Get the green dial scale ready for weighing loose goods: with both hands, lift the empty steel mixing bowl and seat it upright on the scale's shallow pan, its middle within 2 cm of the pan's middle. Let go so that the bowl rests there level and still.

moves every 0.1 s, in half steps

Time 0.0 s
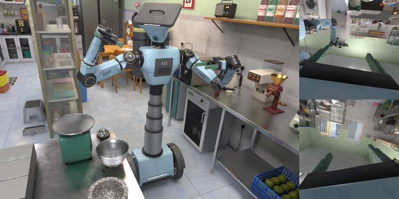C524 R454540515537507407583543536110e407607565 L578577547403507475524487404110e634624614

hold
R501504497503498505500 L488502497496500497500
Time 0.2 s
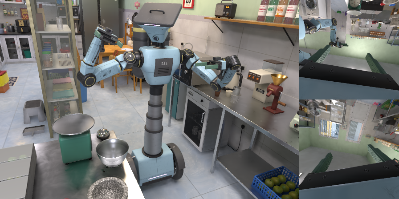C524 R454540515537507407583543536110e407607565 L578577547403507475524487404110e634624614

R501510493506494513500 L470506493491502491500
R502518490508490521500 L451508486487504486500
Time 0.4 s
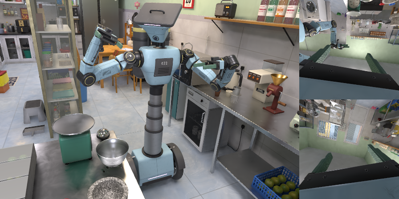C524 R454541515538511408580545539110e406606565 L575577546403509476523484404110e633624613

R500526487510488526500 L438512481482504482500
R501534484512488530500 L426516480480504481500
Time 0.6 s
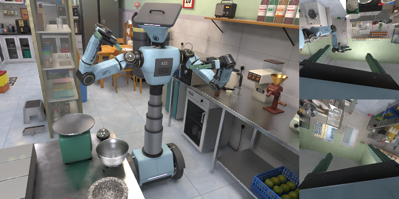C524 R454544513541518411574551544110e405604566 L568578544404513477520476405110e631623610

R503542483513488531496 L421520479477504480497
R503548483515486531500 L416524479477504480500
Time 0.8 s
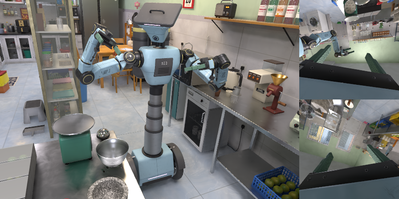C524 R455550511543529414563558551106e404603567 L558581541405520477515465408107e627622606

R501552484515486531494 L415526477479504479495
R501556484514486533500 L415528477479504479500
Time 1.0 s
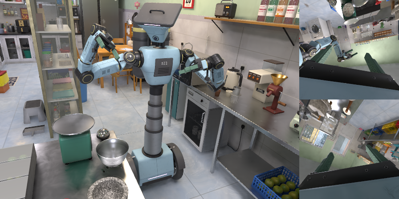C524 R455555509543539419553562558100e403602568 L548584539406525477511457411103e624621602

R501558484514486533493 L413528478479504479495
R499562485513486531500 L413530476479504479500
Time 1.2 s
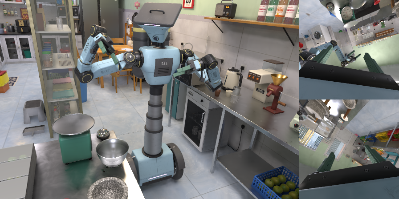C524 R455562508542548423542565564093e402601569 L539587537408530476505449414098e620620598

R498564483515486531491 L414530475477504480493
R498566483513486531500 L415532477477504480500
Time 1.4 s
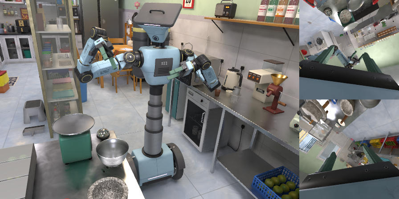C524 R455567506541555427534565568084e401601570 L532590534409534475501443418091e615618595

R499566485514486533491 L417532476479504479493e448486467
R500566487514486533500 L420532477479504479500e448486470
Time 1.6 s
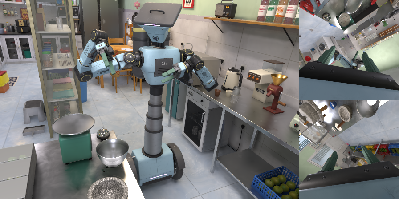C524 R454576504536566433519565574075e401600571 L521594531412540474493435424084e609617591

R497566486513486531491 L422534476478504477494e448484472
R497566486515486531500 L424534477476504478500
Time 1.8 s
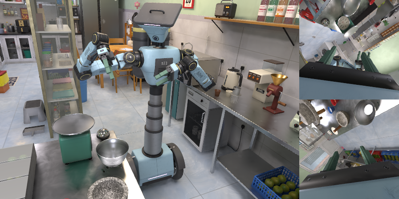C524 R454581503532571437510563577066e400598572 L514597529415544472488431428078e604615588

R498564487515486531493 L427532478477504480494
R497560488513486531500e497470499 L432532480479504479500
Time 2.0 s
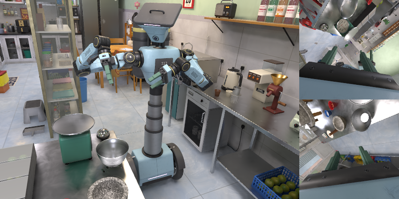C524 R454588501527578443499559581059e398593573 L506600527417548470482426435072e598613586

R497558488513484531494e514502478 L438532481479504479496
R497556488513484531500e528522462 L444530481479504479500
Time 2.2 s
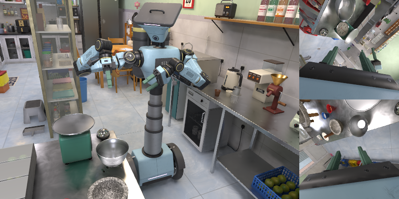C524 R453596500519585450485553584053e399593571 L498605525422552466473423443068e593611584

R497552488514486533497 L448528481479504479497
R496548491512486534500 L454526483477504480500
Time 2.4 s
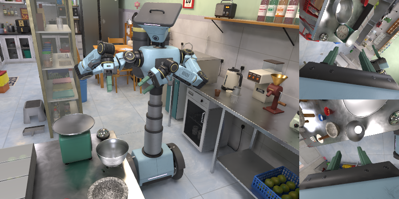C524 R453601499512588454477547585050e403596567 L493607523424555464467421448065e589609582

R496542493513486531500e524508471 L459524484477504480500
R496536495511488528500e518498478 L467522487480504481500
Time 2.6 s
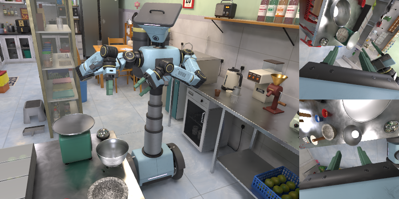C524 R452606498502592461465538586050e405597563 L488610521429558460459420457065e585607581

R496526495510490526500e514494482 L477518489483504484500
R496522497508492521500e513492485 L483514493487504486500
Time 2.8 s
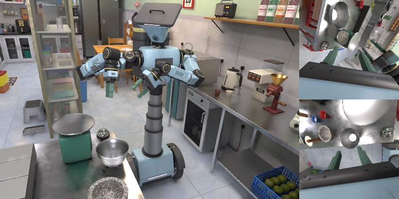C524 R452609498495593464459531586050e407596561 L486612520432559458454420462065e582606581

R496518497505494515500e505496493 L488514495491502491500
R497514499504496509500 L491508495493500495500
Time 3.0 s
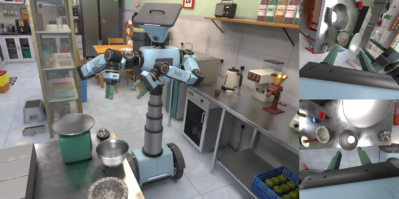C524 R451611497492593465456528586050e408596560 L485613519433560457451420465065e581605581

L496504497
L500500500500500500500
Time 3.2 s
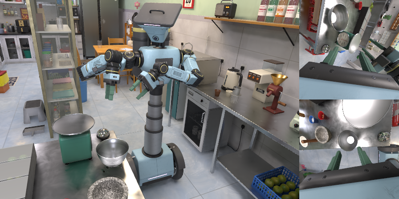C524 R451611497491594466455526586050e408596560 L484614519433560455451420466065e580605581

hold
hold
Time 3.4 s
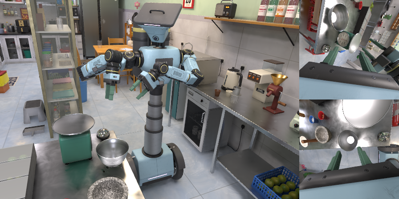C524 R451611497491594466456526586050e408596560 L484614519433560456451420466065e580605581

R500504500 L502504499
R500512500e498510501 L502512499e500514500
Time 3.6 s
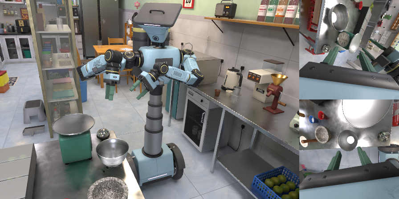C524 R451612497491594466456527586050e408596560 L484614519433560456451420466065e580605581

R500522500e498522501 L500522500e498524501
R499532498e500534500 L498532501e498534501
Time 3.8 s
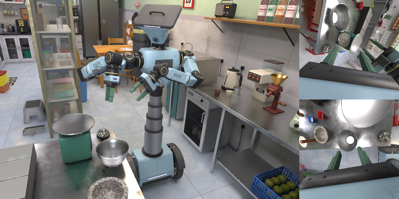C524 R451615497491594466456527586050e408598560 L484617519433560456451420466065e580608581

R499542498e499538503 L499540498e500538500
R500552500e495542504 L500552500e501546502
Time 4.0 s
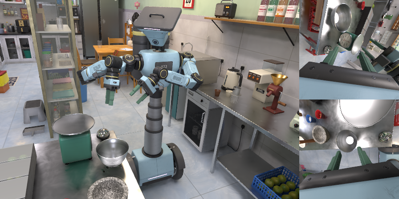C524 R451620497491594466456526586050e408602560 L484622519433560456451420466065e580612581

R500546500e495540504 L500548500e501544502
R500536500e498538501 L500538500e500538500
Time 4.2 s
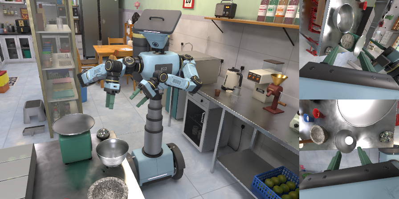C524 R451625497491594466456527586050e408607561 L484627519433560456451420466065e580617581

R500534500e500538500 L500536500e500536500
R500536500e498536501 L500536500e500536500
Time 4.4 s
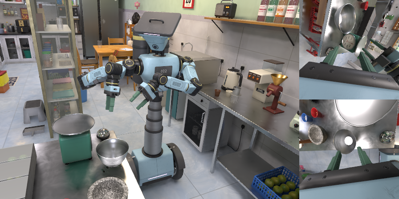C524 R451629497491594466456527586050e408611561 L484631519433560456451420466065e580621581

R500536500e498538501 L500536500e500536500
R500536500e500538500 L500536500e500536500
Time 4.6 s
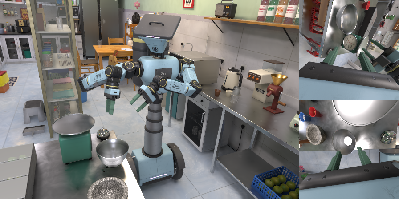C524 R451631497491594466456527586050e408614561 L484634519433560456451420466065e580625581

R500536500e500536500 L500536500e500536500
R500538500e498536501 L500536500e500536500
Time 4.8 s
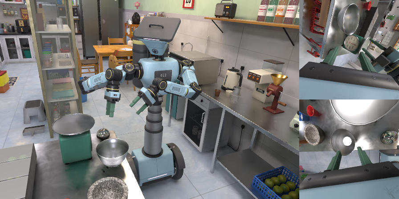C524 R451635497491594466456526586050e408618561 L484638519433560456451420466065e580629581

R500538500e498538501 L500536500e500538500
R500540500e500540500 L500540500e500540500
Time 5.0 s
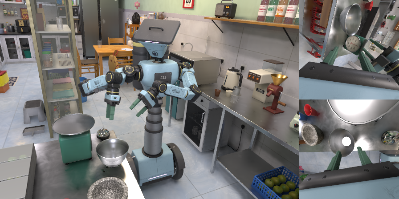C524 R451640497491594466456527586050e408622561 L484642519433560456451420466065e580633581

R500538500e500540500 L500540500e500540500
R500538500e500540500 L500540500e500540500
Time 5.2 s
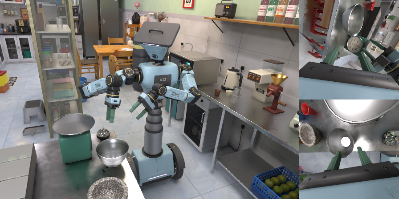C524 R451645497491594466456527586050e408627561 L484647519433560456451420466065e580637581

R500538500e500540500 L500538500e500540500
R500540500e500542500 L500538500e500540500
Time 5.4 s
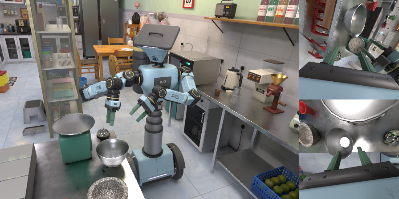C524 R451648497491594466456527586050e408631561 L484651519433560456451420466065e580642581

R500540500e500542500 L500540500e500540500
R500540500e500540500 L500540500e500538500
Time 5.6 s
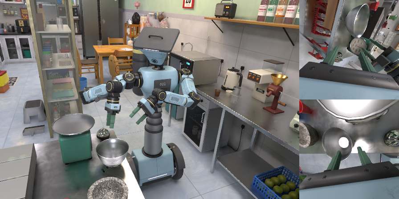C524 R451654497491594466456526586050e408635561 L484656519433560456451420466065e580646581

R500538500e498538501 L500538500e500538500
R500538500e500538500 L500538500e500538500
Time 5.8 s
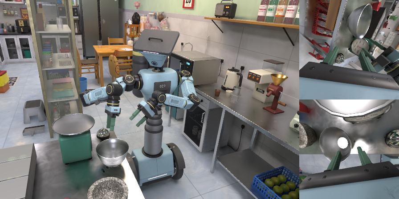C524 R451658497491594466456527586050e408640561 L484660519433560456451420466065e580650581

R500534500e502538499 L500534500e500536500
R500524500e503534496 L500524500e499530498
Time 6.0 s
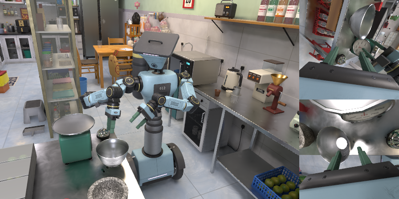C524 R451661497491594466456526586050e408644561 L484664519433560456451420466065e580654581

R500514500e503522496 L500514500
R500504500
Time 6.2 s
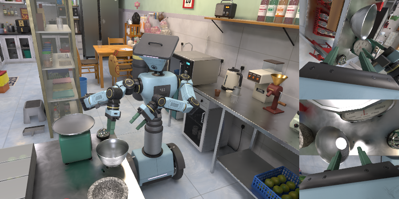C524 R451662497491594466456527586050e408646560 L484665519433560456451420466065e580656581

hold
hold
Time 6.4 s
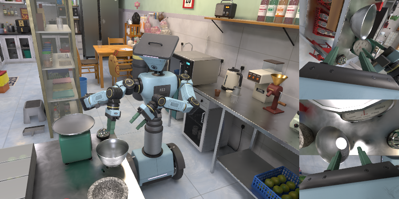C524 R451662497491594466456527586050e408646560 L484664519433560456451420466065e580656581

L500502500
hold
R499514494499502503500
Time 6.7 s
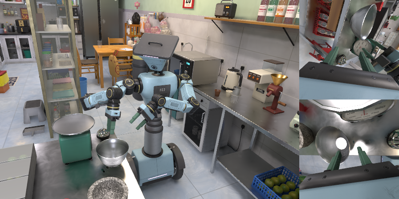C524 R451662497491594466456527586050e408646560 L484665519433560456451420466065e580656581

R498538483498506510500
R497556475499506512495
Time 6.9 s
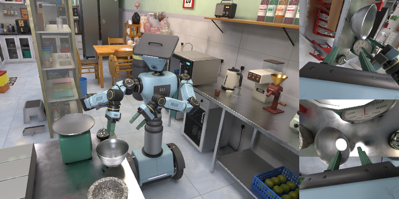C524 R451665496487593466456526586050e409648559 L484664519433560456451420466065e580656581

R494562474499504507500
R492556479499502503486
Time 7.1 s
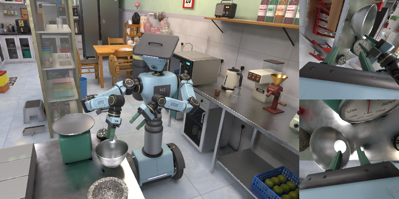C524 R450672493484593466457524587045e410650559 L484665519433560456451420466065e580656581

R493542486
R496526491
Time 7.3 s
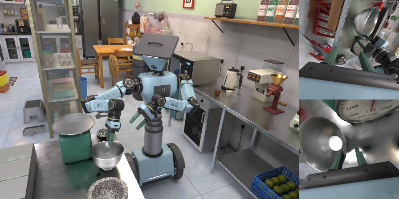C524 R450676491483593466457524587035e409651560 L484665519433560456451420466065e580656581

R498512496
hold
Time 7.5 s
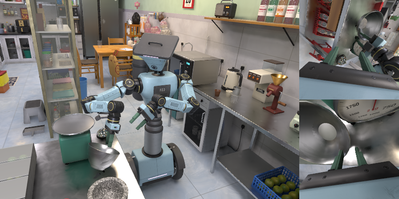C524 R449678491483593466457524587035e409651560 L484665519433560456451420466065e580656581

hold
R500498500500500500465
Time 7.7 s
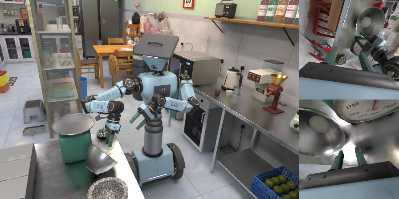C524 R449679491483592466457524587035e409651560 L484665519433560456451420466065e580656581

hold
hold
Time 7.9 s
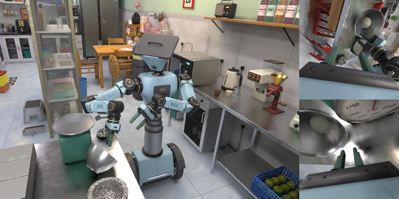C524 R449678491483592466457524587017e409651560 L484665519433560456451420466065e580656581

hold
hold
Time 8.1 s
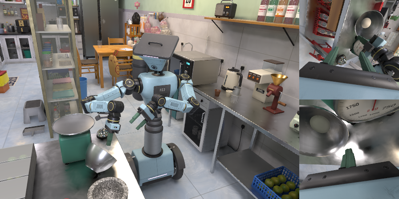C524 R449678491483592466457524587000e409651560 L484665519433560456451420466065e580656581

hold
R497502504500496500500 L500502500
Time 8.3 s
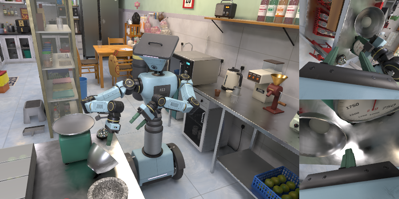C524 R449678491483592466457524587000e409651560 L484665519433560456451420466065e580656581

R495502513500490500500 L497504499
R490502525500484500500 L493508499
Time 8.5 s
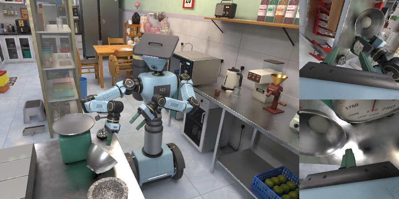C524 R449679492484592465454524586000e408650561 L484665519433560456451420466065e580656581

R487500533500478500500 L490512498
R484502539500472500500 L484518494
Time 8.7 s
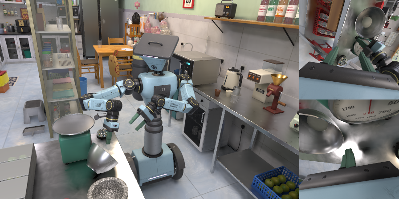C524 R448679494486592464450524583000e404647566 L483666519433560456451420466065e579657581

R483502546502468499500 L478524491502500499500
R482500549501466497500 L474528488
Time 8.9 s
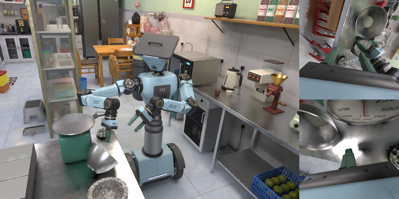C524 R446679499490592463441524577000e399642572 L481668518433560456451420466065e577657581

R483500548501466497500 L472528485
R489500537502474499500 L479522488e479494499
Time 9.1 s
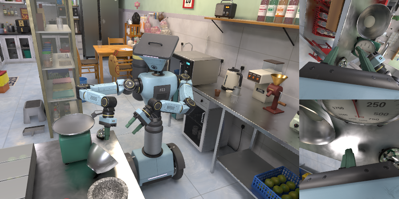C524 R444679505496592462429525566000e395634580 L478672516434561456450421465065e573657581

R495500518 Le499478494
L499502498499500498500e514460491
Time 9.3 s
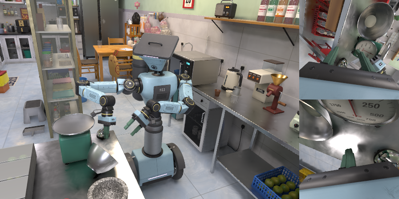C524 R443678507499593462426524563000e393631582 L476673516434561456450421465065e573655581

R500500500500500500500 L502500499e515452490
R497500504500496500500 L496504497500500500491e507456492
